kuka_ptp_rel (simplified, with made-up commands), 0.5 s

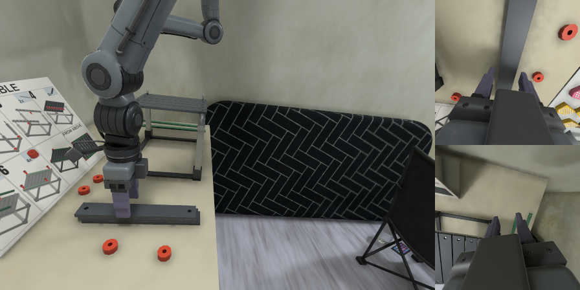R joints -17 4 2 114 14 -86 -14, 372 -312 302, 20 -10 -98, -1 -100 10, 36. L joints 46 21 -122 44 -29 -2 -76, 388 283 48, 0 0 -100, 36 93 0, 54. Torso joints 758. Base. Camera 393 688 381, -44 -80 -40, -89 44 12

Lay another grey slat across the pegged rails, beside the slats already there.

L: PTP_REL {A1 -1.79, A2 -2.25, A3 -0.21, A4 -4.86, A5 0.72, A6 2.07, A7 -0.60}
L: GRIP(14.1)
